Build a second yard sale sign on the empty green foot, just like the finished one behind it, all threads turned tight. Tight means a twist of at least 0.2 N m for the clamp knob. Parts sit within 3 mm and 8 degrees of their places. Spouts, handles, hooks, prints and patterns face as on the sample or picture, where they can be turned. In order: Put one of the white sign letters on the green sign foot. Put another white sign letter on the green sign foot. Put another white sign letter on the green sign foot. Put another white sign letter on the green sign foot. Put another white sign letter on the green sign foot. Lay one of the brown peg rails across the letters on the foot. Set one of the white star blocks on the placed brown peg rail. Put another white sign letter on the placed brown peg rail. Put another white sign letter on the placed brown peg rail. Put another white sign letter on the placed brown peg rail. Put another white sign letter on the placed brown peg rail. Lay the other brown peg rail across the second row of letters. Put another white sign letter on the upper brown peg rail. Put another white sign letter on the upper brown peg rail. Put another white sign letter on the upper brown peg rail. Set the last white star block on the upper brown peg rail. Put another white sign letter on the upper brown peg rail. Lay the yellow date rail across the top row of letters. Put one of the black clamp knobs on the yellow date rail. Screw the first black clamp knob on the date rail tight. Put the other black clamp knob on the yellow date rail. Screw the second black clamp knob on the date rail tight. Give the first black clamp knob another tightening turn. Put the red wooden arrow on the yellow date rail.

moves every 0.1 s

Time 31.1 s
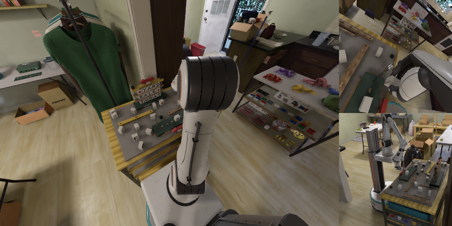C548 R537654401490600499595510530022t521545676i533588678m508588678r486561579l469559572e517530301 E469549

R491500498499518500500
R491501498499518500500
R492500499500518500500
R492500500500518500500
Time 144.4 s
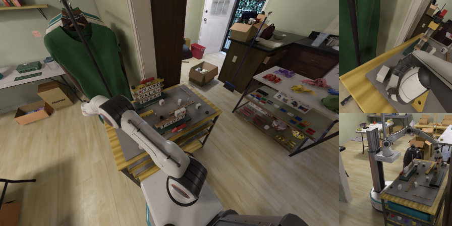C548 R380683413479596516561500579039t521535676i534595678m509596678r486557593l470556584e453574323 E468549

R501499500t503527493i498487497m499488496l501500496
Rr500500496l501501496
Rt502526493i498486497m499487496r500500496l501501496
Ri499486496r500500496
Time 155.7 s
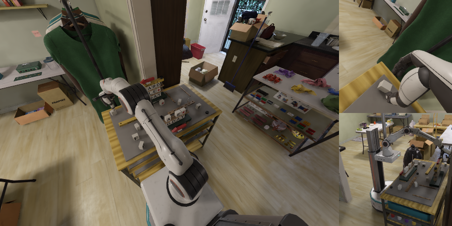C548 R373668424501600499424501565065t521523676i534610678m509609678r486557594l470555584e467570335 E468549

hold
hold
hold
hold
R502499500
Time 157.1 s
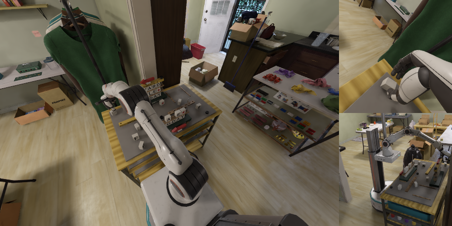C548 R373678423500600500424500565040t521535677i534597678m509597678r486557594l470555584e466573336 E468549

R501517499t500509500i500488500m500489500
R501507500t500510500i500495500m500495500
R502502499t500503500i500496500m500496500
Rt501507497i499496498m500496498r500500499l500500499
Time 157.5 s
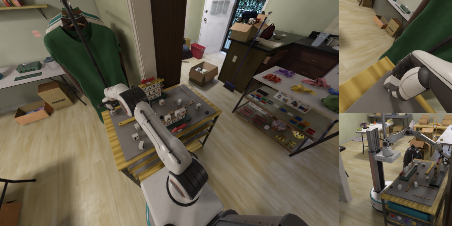C548 R373682423500600500424500565024t521543677i534588678m509588678r486557594l470555584e465575337 E468549

Rt502516495i498490497m499490496r500500496l500501497
Rt503525491i498487495m499488494l501501496
Ri498488496r500500496l501501496
Rt502526492i498487496m500488495r500500496l501501496
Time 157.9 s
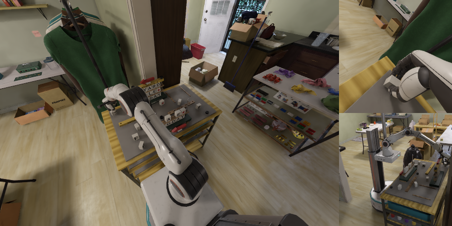C548 R373683423500600500424500565021t522544676i534586678m508586677r486557590l470556581e465575337 E468549

Rr500500496
Rr500501496l500501497
Rr499501496l500501497
hold
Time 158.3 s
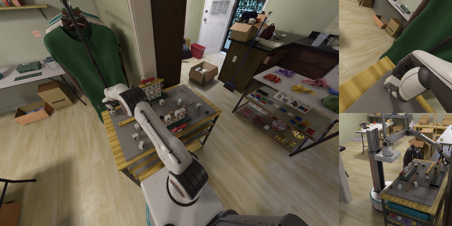C548 R373683423500600500424500565021t521544676i534586678m509586678r486558585l470558576e465575337 E468549

R501497500500501500500r499501496l500501497
R503489499500502500500
R506480498500504500500l500501497
R514470497500509500500r500502498
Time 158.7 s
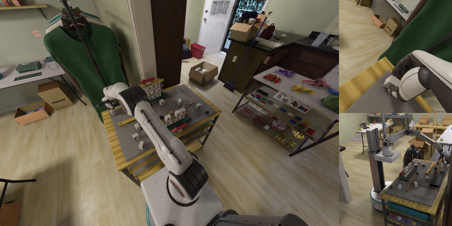C548 R374680423500600500425500566021t521544676i534586678m509586678r486558581l469559574e466572335 E468549

R521467495499514500500
R525467494500517500500
R527473494500518499500
R527477494500518499500r500502499
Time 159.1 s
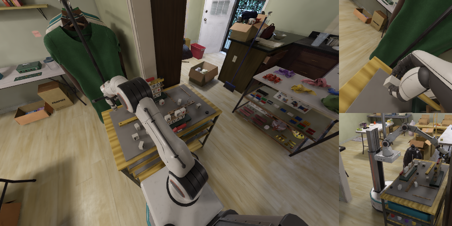C548 R382667421499600500441499581021t521544676i534586678m509586678r486560580l469559572e472559328 E468549

R527479494500519499500
R526482494499518498500
R526484494499518498500
R527486494500519498500
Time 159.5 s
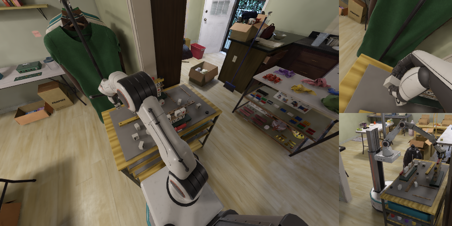C548 R395658419499600500469500595021t521544676i534586678m509586678r486562579l469559572e476551322 E468549

R527486493500519498500
R526488494500518499500
R526489495500518499500
R527491494499519498500
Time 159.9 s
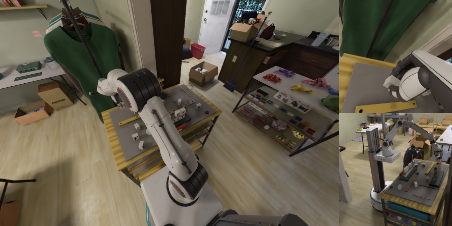C548 R406653416498600501497499600021t521544676i534586678m509586678r486562579l469559572e480546317 E468549

R527492494499519498500
R526493494500519498500
R526493494500519499500
R525494494499518499500
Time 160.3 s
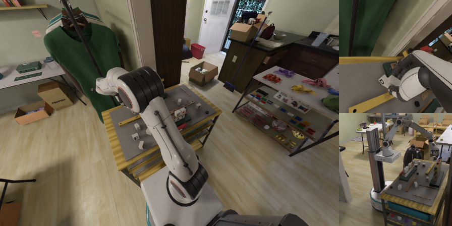C548 R416650414499600501522499597021t521544676i534586678m509586678r486562579l469559572e482543314 E468549

R526495495499518498500
R526496495499519498500
R526496494499519499500
R526496494499519499500
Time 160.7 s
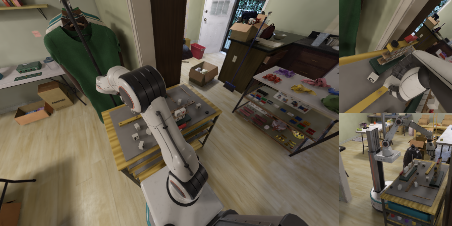C548 R426647412499600501548500588021t521544676i534586678m509586678r486562579l469559572e483543314 E468549

R526496495499519499500
R526496495500519499500
R527497494500519499500
R525497494499518499500
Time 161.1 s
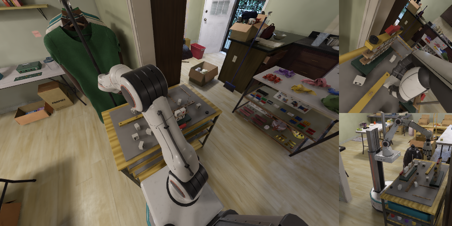C548 R439646410499600501573500568021t521544676i534586678m509586678r486562579l469559572e484542314 E468549

R525497495499519499500
R526498495499519499500
R526498494499519499500
R525497494499518499500
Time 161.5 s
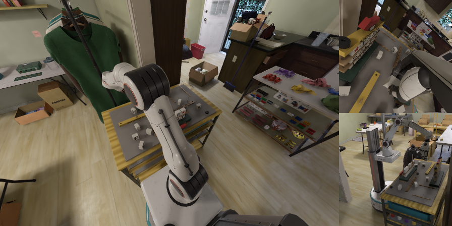C548 R449645408500600501589500545021t521544676i534586678m509586678r486562579l469559572e485542316 E468549

R526498495499519499500
R527498495499519499500
R526498494499519499500
R526498494499519499500
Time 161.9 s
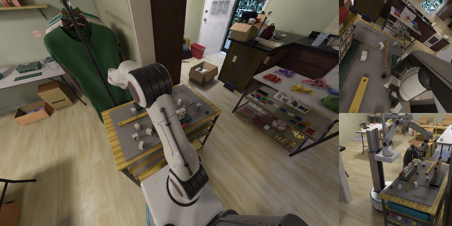C548 R460644405500600501598500518021t521544676i534586678m509586678r486562579l469559572e487543318 E468549

R526499495499519499500
R526499495499519500500
R525499494499518500500
R526498494499518499500
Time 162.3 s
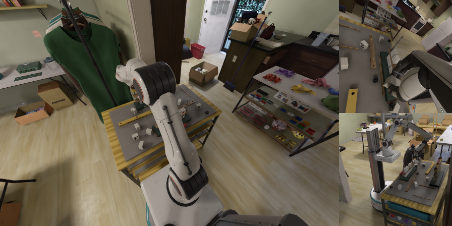C548 R471643403500600500600500490021t521544676i534586678m509586678r486562579l469559572e490543321 E468549

R526498494499519499500
R526499494499519499500
R526499494500518500500
R526499494500518500500
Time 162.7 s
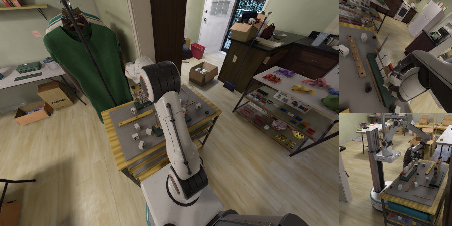C548 R482643401500600500593500462021t521544676i534586678m509586678r486562579l469559572e494543323 E468549

R526499494499518500500
R527500494499519499500
R527500494499519499500
R526501494500518500500
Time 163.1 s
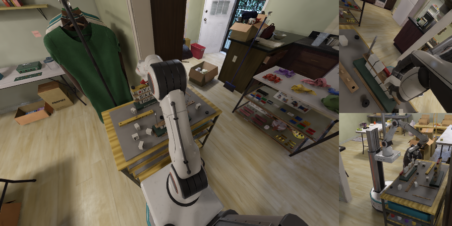C548 R493643398500600499578499438021t521544676i534586678m509586678r486562579l469559572e499543326 E468549

R526501494500518500500
R525502494499518500500
R524505494499516499500
R519508495500512499500
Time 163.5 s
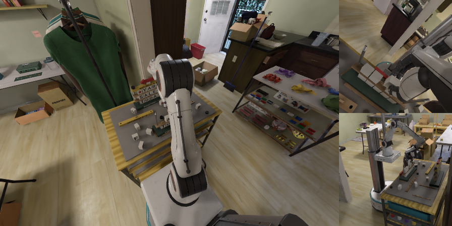C548 R504645396500600499559499419021t521544676i534586678m509586678r486562579l469559572e504544328 E468549

R512508496500508500500
R505504498500504500500
hold
R500499499
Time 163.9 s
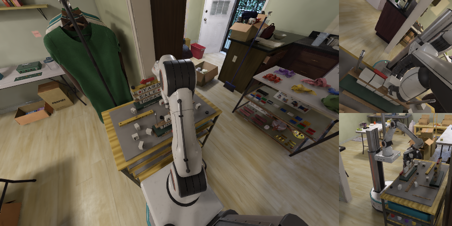C548 R507647396500600499553499415021t521544676i534586678m509586678r486562579l469559572e506544329 E468549

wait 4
R500499498
hold
R500499499
hold
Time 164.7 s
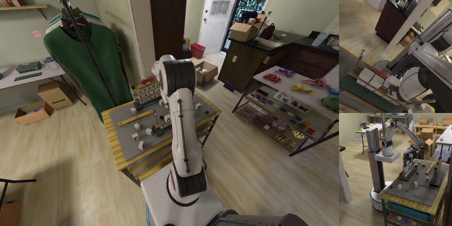C548 R507647396500600499553499415021t521544676i534586678m509586678r486562579l469559572e506544329 E468549

hold
R499501498501501500500
R498504496
R499511496
R500519498501500500500
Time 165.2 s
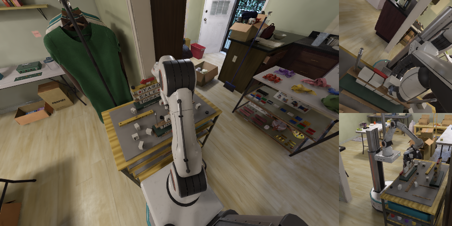C548 R506650395500600500552500415021t521544676i534586678m509586678r486562579l469559572e506544330 E468549

R501523499
R500522499
R500516499
R500510499
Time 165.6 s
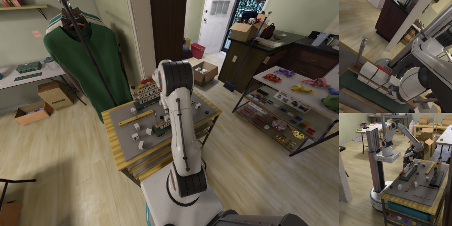C548 R506659395501600500552500414021t521544676i534586678m509586678r486562579l469559572e505547333 E468549

R501506499
R501506498
hold
R500501499
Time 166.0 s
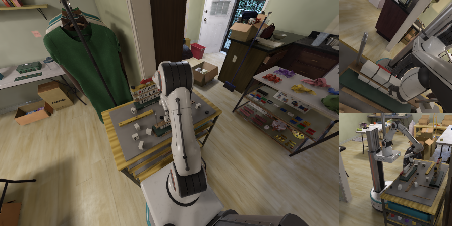C548 R506662395501600500552500415021t521544676i534586678m509586677r486562579l469559572e505547333 E468549

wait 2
R500500499t501513496i499494498m499493497
Rt499500500i500499500m500499500
R500499499t500499500i500501500m500501500
Rt500499500i500502500m500502500
Rt500499500i500503500m500502500
Rt500498500i500503500m500503500
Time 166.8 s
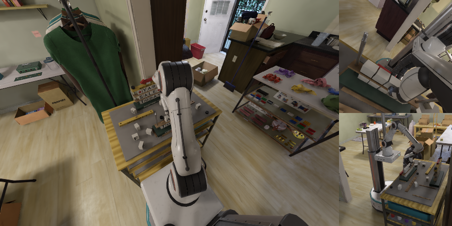C548 R506662395501600500552500415026t521541676i534589678m509589678r486562579l469559572e505547333 E468549

Rt500494500i500506500m500507500r500498505l501498505
Rt500495500i500506500l500498505
Rt500498500r500497510l501497509
R501497499t500499500i500503500m500503500r500499506
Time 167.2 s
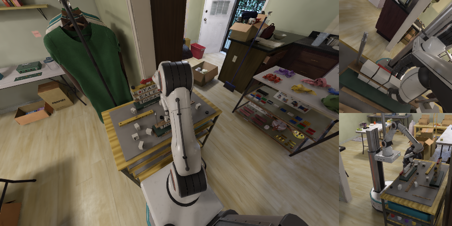C548 R506662395500600500552500415037t521536676i534595678m509595678r486559585l469557577e505547333 E468549

R501490500t500494500i500507500m500507500r499501505l500500504
R502481501500499500500t500488500i500512500m500512500r500500503l500500502
R505471505500497500500t500488500i500512500m500512500r500500503l500500503
R508467512500494500500i500508500l501500502
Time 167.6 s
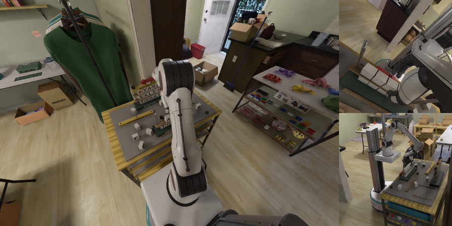C548 R507656395500600501553500415054t521529676i534604678m509604678r486559591l469556582e506545331 E468549

R509476528500490500500r500499502l501500502
R509492541500487500500
R508504548500487499500
R506508549500488499500r500499501
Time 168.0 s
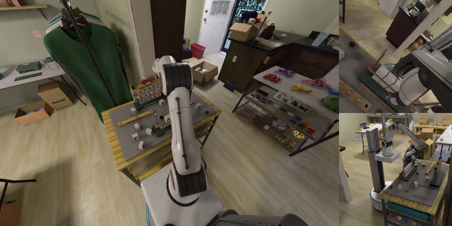C548 R510648409500600500566500425064t521524676i534609678m509609678r486558593l470556584e505551338 E468549

R505510549501487499500
R507512548502486500500
R510514545502486500500
R514515545502485500500
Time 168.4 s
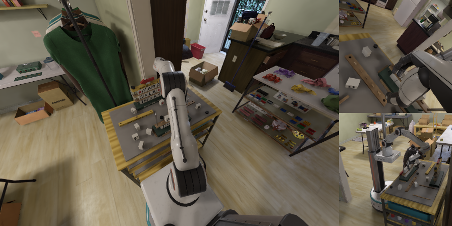C548 R513652430500600499579499439065t521523676i534609678m509609678r486557594l470556585e503566351 E468549

R517517543501484500500
R520519542501484500500
R520521538502486500500
R518521534502488500500
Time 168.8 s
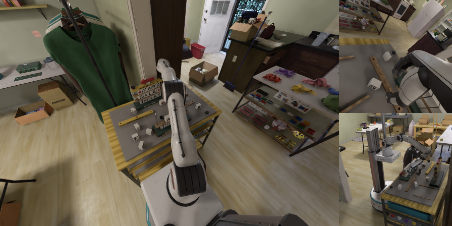C548 R520660449500600498591499458065t521523676i534609678m509609678r486557594l470556585e505582359 E468549

R513519524502492500500
R508516514502496500500
R503508506502498500500
hold
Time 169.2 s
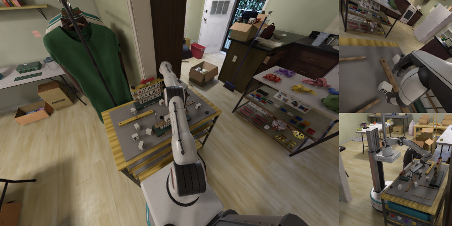C548 R525668458500600499594500467065t521523676i534609678m509609678r486557594l470556585e506591363 E468549

hold
hold
R499507498t501503500i500497500m500497500
R498515497501500500500t501508500i500492500m500492500
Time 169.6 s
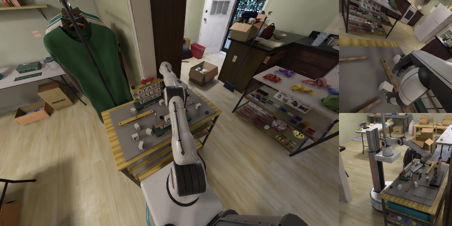C548 R525668458500600500595500468065t521523676i534609678m509609678r486557594l470556585e506590363 E468549

R497524497t500512500i500488500m500488500
R498527498t500511500i500488500m500488500
R499524498t500510500i500488500m500488500
R500517499501500501500t500509500i500488500m500488500
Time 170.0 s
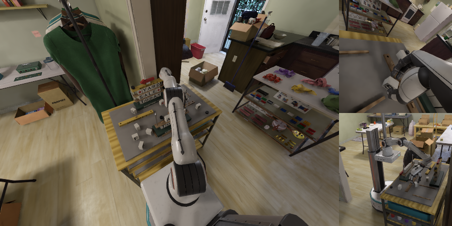C548 R524680458500600500595500468037t521536676i534595678m509595678r486557594l470556585e505593364 E468549

R500507499t500509500i500495500m500495500
Rt500509500i500495500m500495500
Rt500503499i499497499m500497499r500500499
Rt501511496i498491497m499491496r500500496l500500497
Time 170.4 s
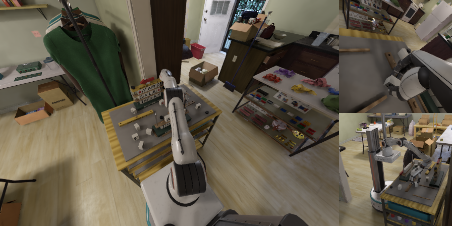C548 R524682458500600501595501468024t521543677i534589678m509589678r486557594l470556585e505593364 E468549

Rt502521492i498487495m499487494l501500496
Rt502524492i498488496r500500496l501501496
Rt502525492i498487496m500488496r500500496l501501496
Rr500500496
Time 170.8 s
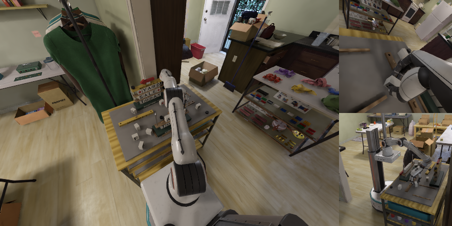C548 R524682458500600501595501468021t521544676i533586677m509586677r486557589l470557580e505593364 E468549

Rr500501496l501501497
Rm499488495r500501496l500501497
hold
R500497499r499501496l500501497
